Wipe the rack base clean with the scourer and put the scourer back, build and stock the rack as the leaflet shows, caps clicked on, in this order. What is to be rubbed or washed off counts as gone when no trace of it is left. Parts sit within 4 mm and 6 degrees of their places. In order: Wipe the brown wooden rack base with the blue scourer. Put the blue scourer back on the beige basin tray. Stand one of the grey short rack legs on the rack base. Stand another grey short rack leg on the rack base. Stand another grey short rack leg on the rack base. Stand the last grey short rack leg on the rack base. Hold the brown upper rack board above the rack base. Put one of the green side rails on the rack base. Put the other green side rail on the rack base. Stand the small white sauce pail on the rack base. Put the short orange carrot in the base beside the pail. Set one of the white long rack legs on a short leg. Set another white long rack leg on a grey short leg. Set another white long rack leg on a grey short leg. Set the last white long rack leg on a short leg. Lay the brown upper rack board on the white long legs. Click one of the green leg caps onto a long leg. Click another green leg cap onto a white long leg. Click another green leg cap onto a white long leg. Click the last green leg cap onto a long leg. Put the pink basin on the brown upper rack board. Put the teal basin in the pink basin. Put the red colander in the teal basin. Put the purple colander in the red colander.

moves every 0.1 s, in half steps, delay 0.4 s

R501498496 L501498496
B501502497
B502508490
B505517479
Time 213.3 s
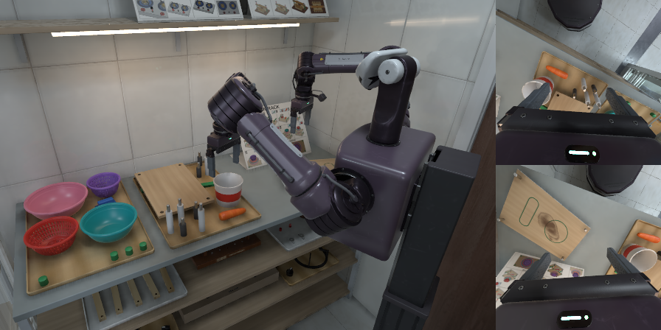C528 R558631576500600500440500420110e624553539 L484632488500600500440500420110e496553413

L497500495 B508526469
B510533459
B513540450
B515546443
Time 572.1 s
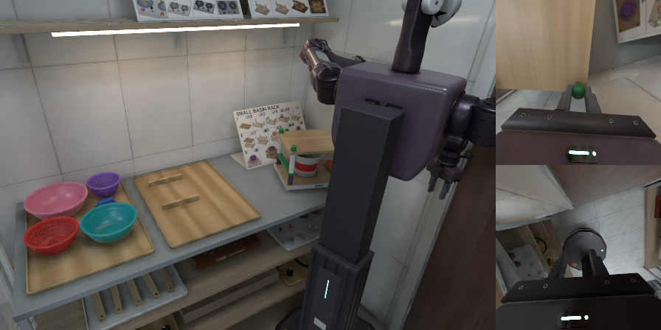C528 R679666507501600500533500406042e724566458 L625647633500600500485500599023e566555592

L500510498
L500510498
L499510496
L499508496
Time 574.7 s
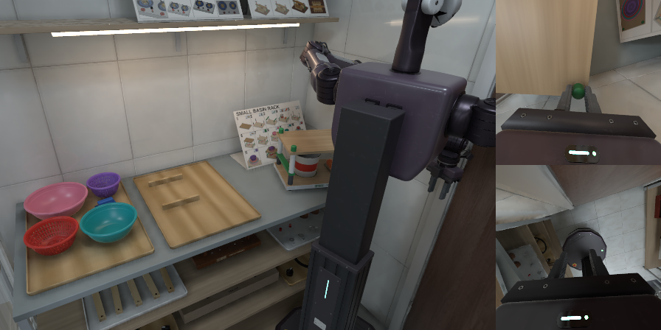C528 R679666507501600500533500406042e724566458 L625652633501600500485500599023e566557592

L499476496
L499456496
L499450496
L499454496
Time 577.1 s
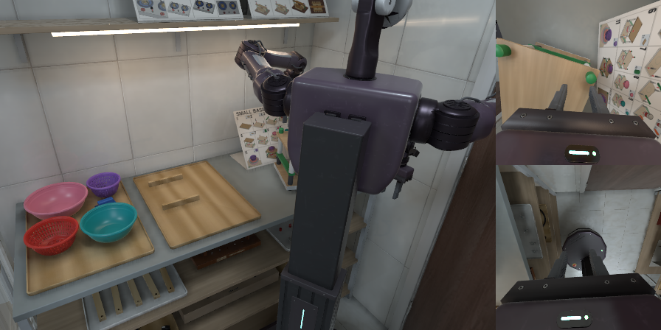C528 R635666505501600500557500418042e689566470 L549641614500600500460500592042e502553558

B458533552
B466528543
B476520531
B488510516
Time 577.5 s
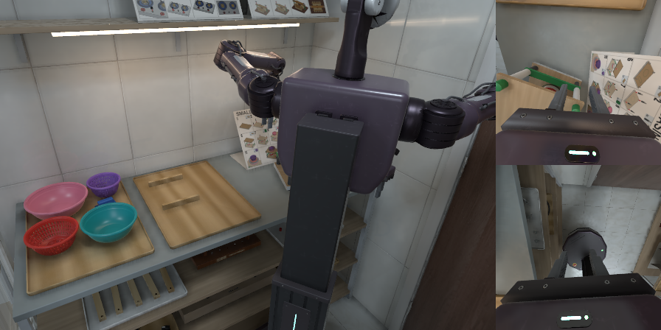C528 R608666507501600500567500426042e665566481 L509642603500600500449500586042e464553538

hold
hold
hold
hold
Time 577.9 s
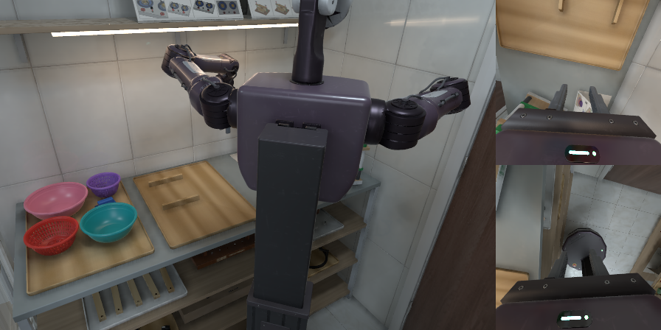C528 R584665504501600501575499434042e648566483 L475641588501600500439500579042e445553523

hold
hold
hold
hold
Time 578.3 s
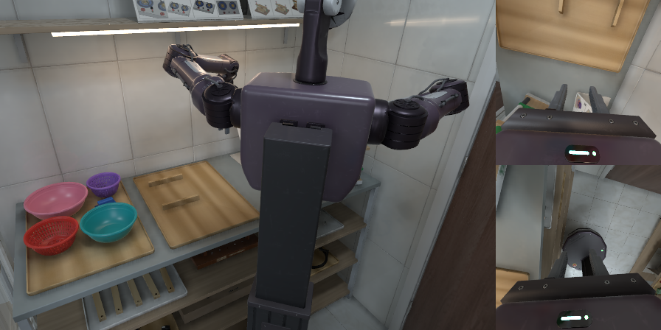C528 R586666505500600500575500434042e648566484 L476642589500600500439500579042e444553523

hold
L497500495500500500490
L473504479502498502500
L447512465503494503500
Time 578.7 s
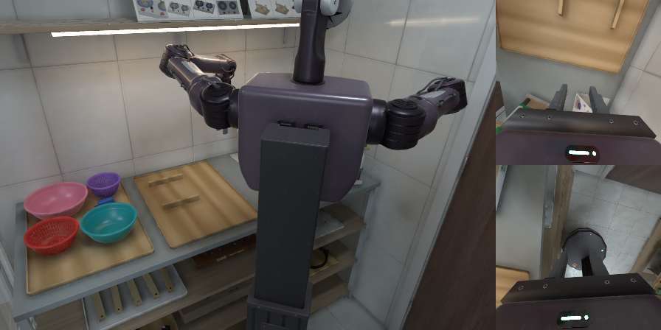C528 R584666505501600500575500434042e648566484 L475641588501600500439500579042e444553523

L426518453503490503500
L415522447503490503500
L409524442503490505500
L412524444503490505500
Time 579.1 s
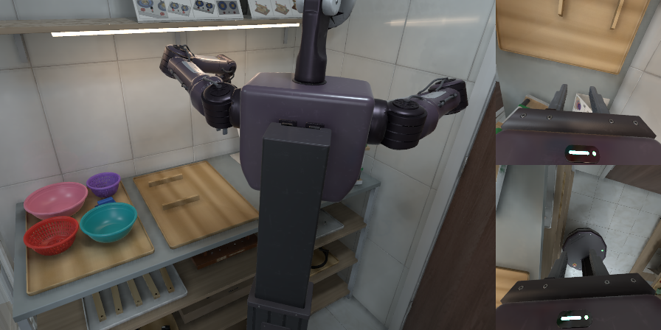C528 R585666505501600500575500434042e648566484 L471643586499600501438499578032e438554519

L412524444505490505500
L412524444503490505500
L412524444503490505500
L412522444503490505500
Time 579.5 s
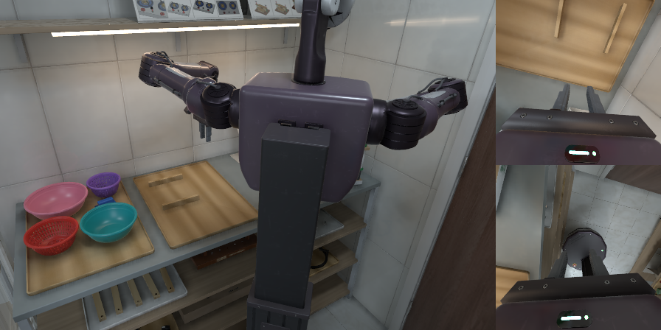C528 R585666505501600500575500434042e648566484 L452648574496600503432495573032e424560505

L414524443503490505500
L412524444504490507500
L412524444504490507500e479524433
L412522444505490505500e486514436
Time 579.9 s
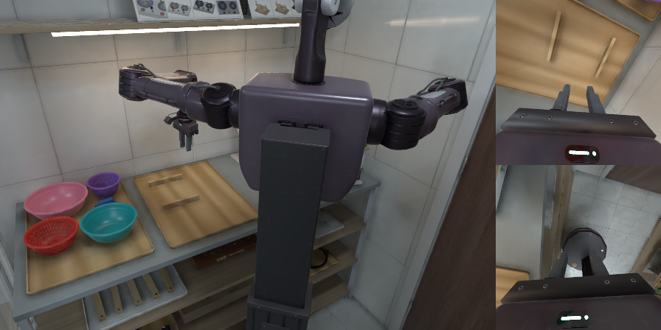C528 R585666505501600500575500434042e648566484 L432654562492600506427491567032e414568489

L410522444503490505500e491512439
L410522444503488505500
L412522446505488505500
L412522444506490507500
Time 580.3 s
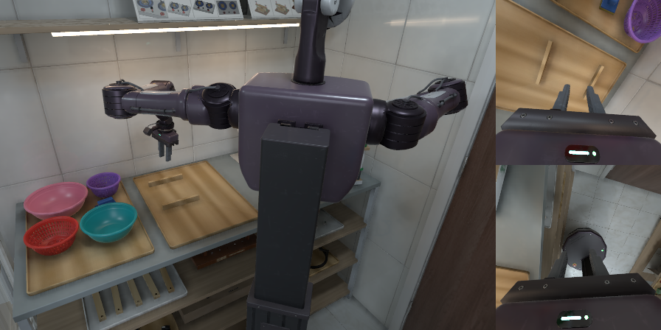C528 R585666505501600500575500434042e648566484 L413659550488599507422486561032e410574472

L412524444504490507500e501508459
L412524444503490505500e502508465
L412522444505490505500e503510469
L411522442503490505500
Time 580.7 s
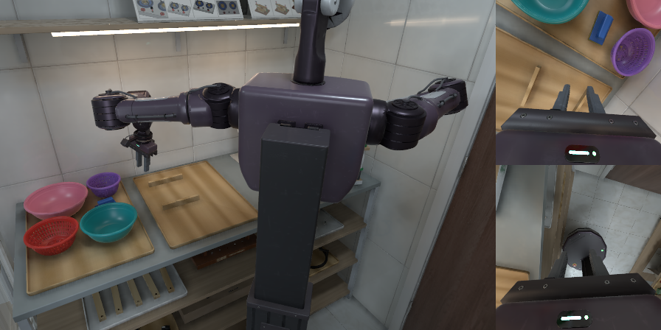C528 R585666505501600500575500434042e648566484 L392665538483598509418481554032e409576459

L414524443503490505500
L412524446506490507500
L412522444506490507500
L414520445503490505500e502512502
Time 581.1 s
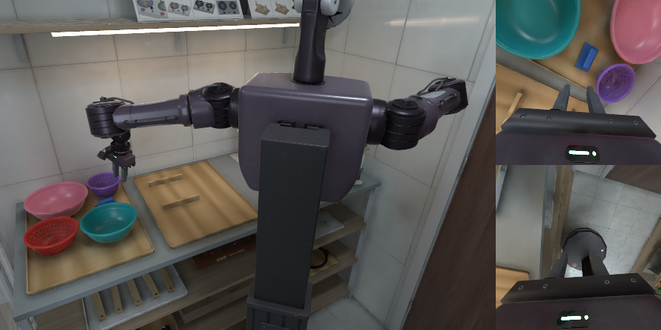C528 R585666505501600500575500434042e648566484 L372670526479597510415476547032e410578452

L429516454503492505500e501520506
L448512466503494503500
L473506481
L493498495500498502500
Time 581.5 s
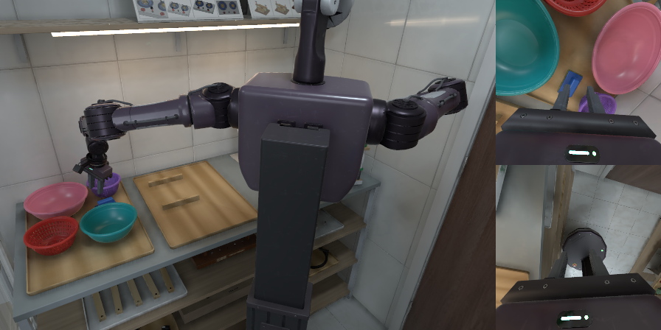C528 R585666505501600500575500434042e648566484 L353676513474596511413472540032e410579450

L503496497
hold
L501502496
L496522501
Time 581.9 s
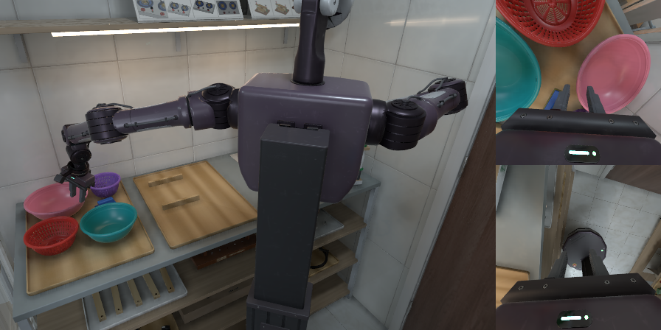C528 R585666505501600500575500434042e648566484 L343679508472595512412470536032e410580452

L493542504
L491540504
L493528504500500502468
L496514501
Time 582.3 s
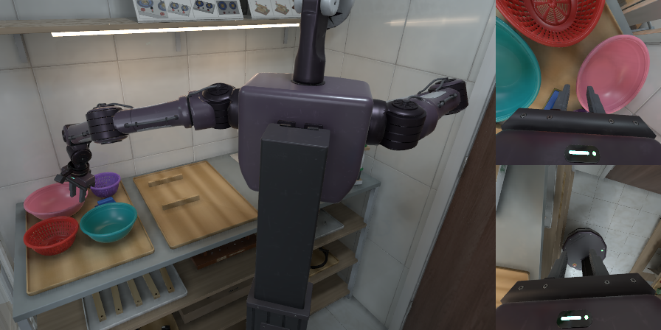C528 R585666505501600500575500434042e648566484 L343680508471595511412469536032e410581453

L499504496
L501498496
hold
hold
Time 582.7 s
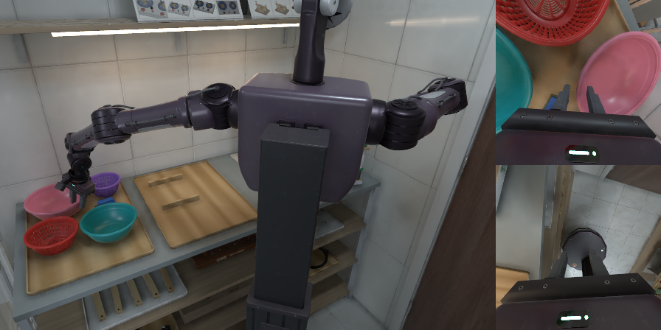C528 R585666505501600500575500434042e648566484 L341688509471595511412469536032e410584459

hold
L508468498
L515438501502504498500
L528418506502508500500e500474453
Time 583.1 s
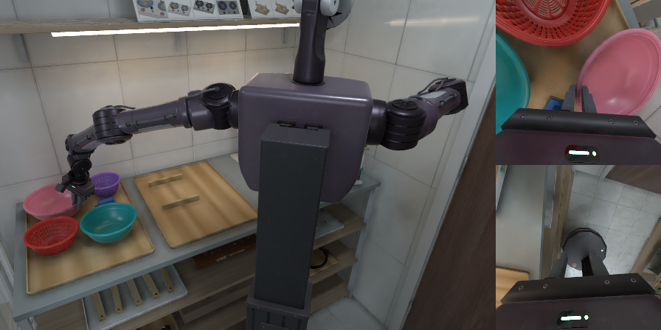C528 R585666505501600500575500434042e648566484 L340688509471595511412469536011e410584459

L543412511500512500500e504478446
L544422513500514502500
L542440513500512500500
L547450518500514500500
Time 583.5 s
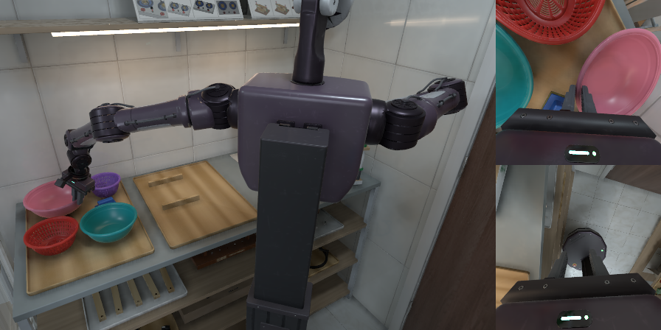C528 R585666505501600500575500434042e648566484 L342680510472595512413469538011e410580452

L553454519500516500500
L557462518500516500500
L562472519502518500500
L575476524502522500500e505502485
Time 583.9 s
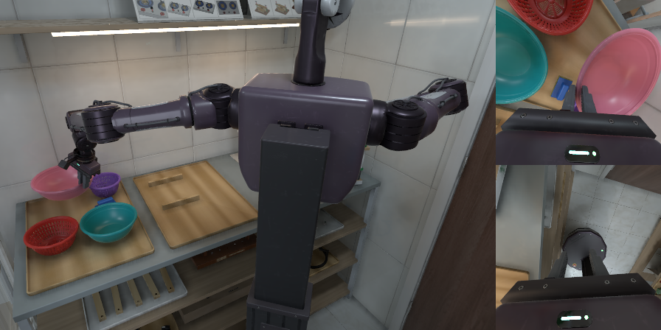C528 R585666505501600500575500434042e648566484 L352665513473595515417469546011e411576443

L591474531500528500500e504504489
L598472536500530500500
L600474535500530500500
L600476533500530500500
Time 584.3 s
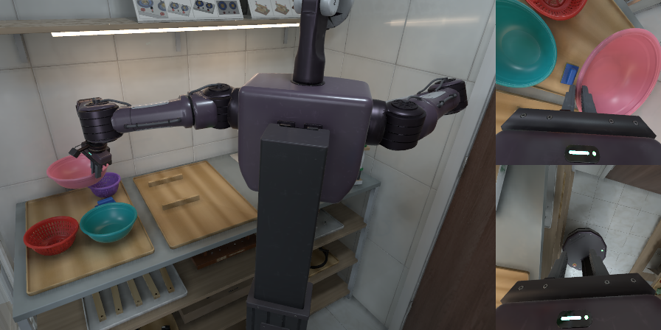C528 R585666505501600500575500434042e648566484 L365657518475595519424469557011e412575439

L600474535502530500500e497504513
L600474535502528500500e494494520
L600472533500530500500e490478531
L601474533500530500500e490478539
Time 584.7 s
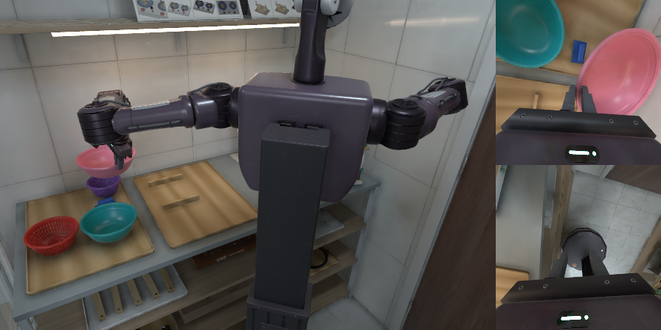C528 R585666505501600500575500434042e648566484 L386652526479595524439469573011e412573438

L601476533500530500500e489480543
L600472535502530500500e493480551
L601474533502530500500e492492555
L601474531500528500500e493508563
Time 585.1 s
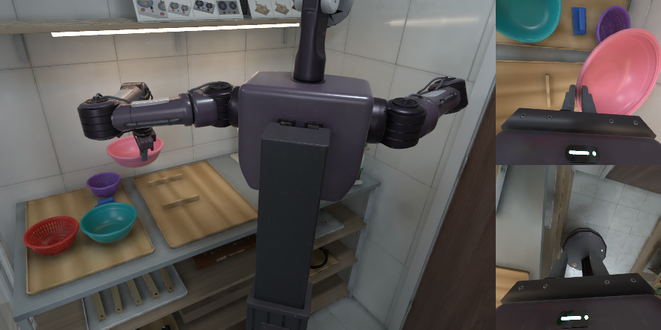C528 R585666505501600500575500434042e648566484 L408647535485595528457469585011e411571444

L600472533500528500500e496510573
L600474533502530500500
L601474533502530500500
L601474533500530500500
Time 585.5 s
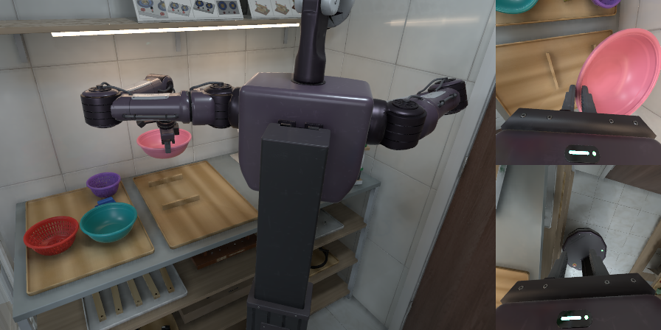C528 R585666505501600500575500434042e648566484 L430641543492595530477469592011e409569456

L601474533500530500500
L601474533502530500500
L599474531502530500500
L599472531502530500500
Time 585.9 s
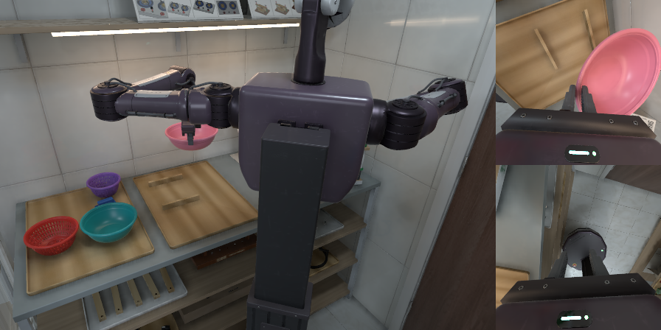C528 R585666505501600500575500434042e648566484 L452636551499595531498469595011e410569473

L599472531502530500500
L603474531502530498500
L603474531502528498500
L601474531502528500500e561446571
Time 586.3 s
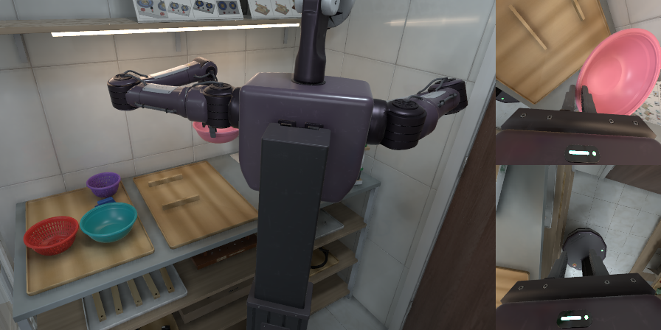C528 R585666505501600500575500434042e648566484 L474631559506595531520469593011e416568493

L601474531502530500500e569420563
L600470533502530500500e574426555
L599476529502530500500e579440550
L594480528502528500500e580456546
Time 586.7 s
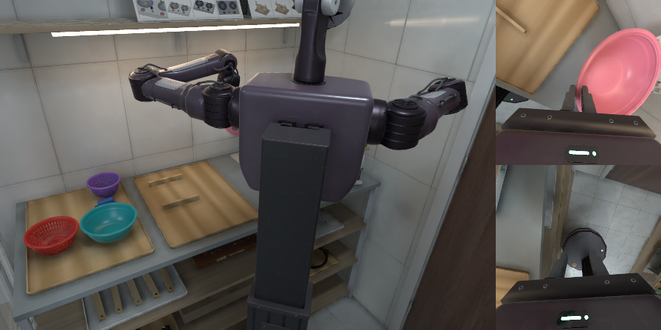C528 R585666505501600500575500434042e648566484 L496626567514595528540468586011e427563510

L588486528502526500500e577476542
L575494522502522500500
L565500518502520498500
L575508522502522498500
